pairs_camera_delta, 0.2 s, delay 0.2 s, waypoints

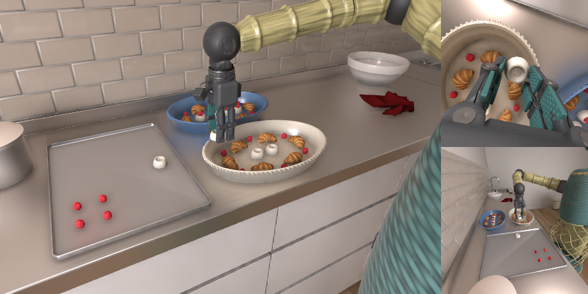R 1 -43 795, -1 84 53, -46 -48 75, 37. Base. Camera 475, 1 -85 -53

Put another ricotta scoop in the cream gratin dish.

position x=+100 y=-15 z=+26 rotation rx=-0.3 ry=+0.7 rz=+0.0 grip=-1 | base forward=+0 left=+0 turn_left=+0.0
